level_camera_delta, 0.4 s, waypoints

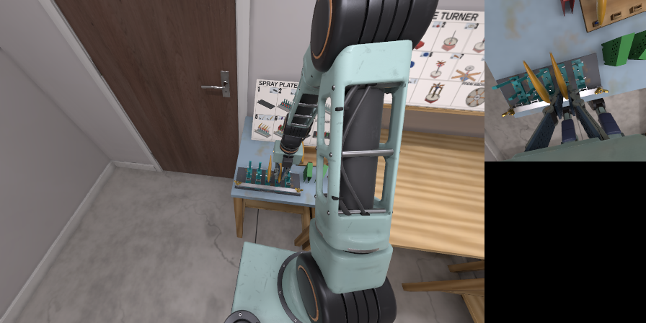R 160 660 406, 0 100 0, 99 0 -13, 13. Base. Camera 741, 0 81 59, 100 0 0

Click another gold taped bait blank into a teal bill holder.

R500504500500500500487 B500500500
